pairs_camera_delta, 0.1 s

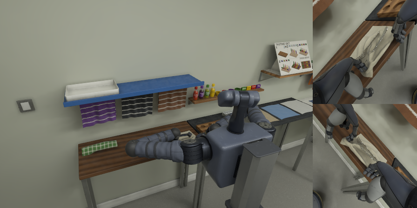R 330 322 1444, 5 92 39, -62 -28 73, 55, tips 15 12 124, 21 82 125, 4 82 125, -12 82 122, -28 84 109. L 137 334 1422, 3 93 36, 5 36 -93, 58, tips 15 -10 124, 24 -83 125, 6 -83 125, -10 -40 66, -21 -39 59. Base. Camera 1816, -1 -89 -45

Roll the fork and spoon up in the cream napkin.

R: position x=-1 y=-4 z=-3 rotation rx=+5.8 ry=+0.1 rz=+3.0 grip=-10 thumb thumb_x=+0 thumb_y=+10 thumb_z=-1 index index_x=+0 index_y=-5 index_z=-1 middle middle_x=+0 middle_y=-3 middle_z=+0 ring ring_x=+0 ring_y=-2 ring_z=+0 little little_x=+0 little_y=-2 little_z=+0 | L: position x=+0 y=+4 z=+0 rotation rx=-0.9 ry=+0.1 rz=+0.0 grip=+1 thumb thumb_x=+0 thumb_y=+0 thumb_z=+0 index index_x=+0 index_y=+1 index_z=+0 middle middle_x=+0 middle_y=-2 middle_z=+0 ring ring_x=+0 ring_y=+0 ring_z=-1 little little_x=+0 little_y=+0 little_z=+0 | base forward=+0 left=+0 turn_left=+0.0
